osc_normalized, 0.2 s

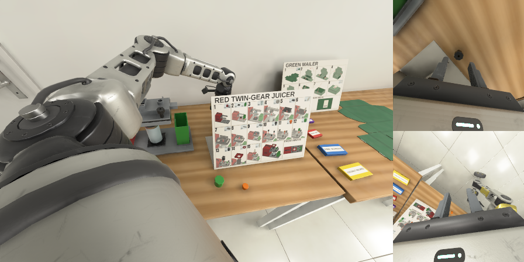R 380 -300 357, 0 1 -100, -91 -42 0, 38. L 511 385 88, -1 0 -100, 98 17 -1, 48. Base. Head 50 45. Camera 93 62 513, 45 54 -71, 77 -64 0

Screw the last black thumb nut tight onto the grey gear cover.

[0.000, 0.000, 0.000, 0.000, 0.000, 0.000, 0.31, -0.003, 0.003, -0.062, 0.006, -0.001, 0.037, 0.13, 0.000, 0.000, 0.000, 0.000, 0.000]
